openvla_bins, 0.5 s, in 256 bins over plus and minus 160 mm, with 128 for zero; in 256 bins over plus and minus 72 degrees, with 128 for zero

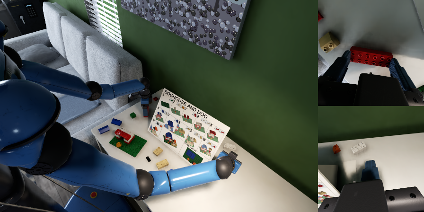R 361 252 926, 53 4 85, 73 49 -48, 0. L -90 20 1297, 0 70 72, 2 72 -70, 89. Base. Camera 978, 0 -70 -72

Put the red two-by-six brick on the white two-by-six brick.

128 128 128 128 128 128 4 126 122 117 128 126 126 213 128 128 128
